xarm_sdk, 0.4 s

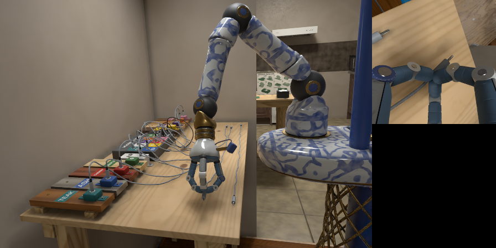R 376 348 45, -5 54 -84, 83 49 27, 2, tips 0 -9 133, 6 3 130, -8 6 133. Base. Camera 248 988 395, 25 -94 -23, -97 -24 -6
arm.set_servo_cartesian([376.2, 347.5, 45.2, 162.3, -28.1, 129.0])
arm.set_gripper_position(10)
arm.move_thumb(0.0, -9.3, 133.3)
arm.move_index(6.0, 3.4, 129.9)
arm.move_middle(-8.3, 6.4, 133.5)
base.move(0.0, 0.0, 0.0)

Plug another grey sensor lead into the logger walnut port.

arm.set_servo_cartesian([375.8, 347.6, 48.5, 162.3, -28.2, 129.0])
arm.set_gripper_position(0)
arm.move_thumb(0.0, -4.9, 129.9)
arm.move_index(6.0, 3.4, 130.1)
arm.move_middle(-3.4, 1.5, 129.1)
